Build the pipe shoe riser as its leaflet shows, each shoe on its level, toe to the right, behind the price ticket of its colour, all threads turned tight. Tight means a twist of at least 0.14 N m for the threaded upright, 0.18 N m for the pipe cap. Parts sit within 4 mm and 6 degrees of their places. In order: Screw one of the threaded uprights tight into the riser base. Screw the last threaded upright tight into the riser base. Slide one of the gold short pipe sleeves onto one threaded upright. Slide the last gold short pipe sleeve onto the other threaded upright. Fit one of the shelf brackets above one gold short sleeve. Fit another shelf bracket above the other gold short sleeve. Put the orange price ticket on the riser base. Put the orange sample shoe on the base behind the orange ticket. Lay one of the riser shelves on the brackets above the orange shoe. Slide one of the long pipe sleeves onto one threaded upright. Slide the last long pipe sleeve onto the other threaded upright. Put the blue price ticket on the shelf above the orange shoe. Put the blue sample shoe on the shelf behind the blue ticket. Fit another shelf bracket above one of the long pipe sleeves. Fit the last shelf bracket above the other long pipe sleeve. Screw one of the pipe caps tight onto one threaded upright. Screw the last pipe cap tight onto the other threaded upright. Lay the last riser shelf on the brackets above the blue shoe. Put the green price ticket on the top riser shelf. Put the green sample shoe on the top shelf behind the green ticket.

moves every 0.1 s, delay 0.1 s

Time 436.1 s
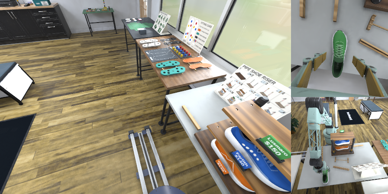C547 R747641244500600500467500594116e661477229 E537548

R500527498
R499526498500499499500
R501526499
R500527499
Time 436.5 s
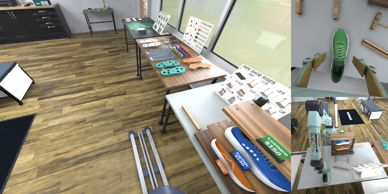C547 R746650243500600500465500594116e665481229 E537548

R500525500
R500520500
R500513500
R500508500
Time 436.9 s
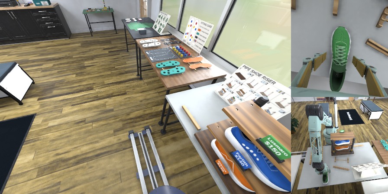C547 R747661243500600500464500593116e670487230 E537548

R500503500
hold
hold
R500500500500500500460
